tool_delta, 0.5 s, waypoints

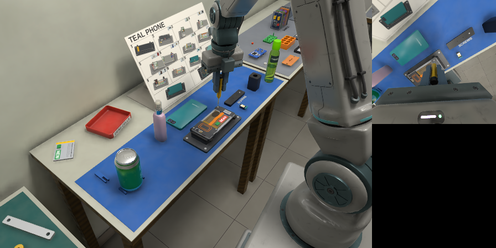R 103 507 738, 0 100 -1, 93 1 36, 14. Base. Camera 1359, 0 67 75, 100 0 0

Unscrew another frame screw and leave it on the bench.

R499499503499500358486 B500500500
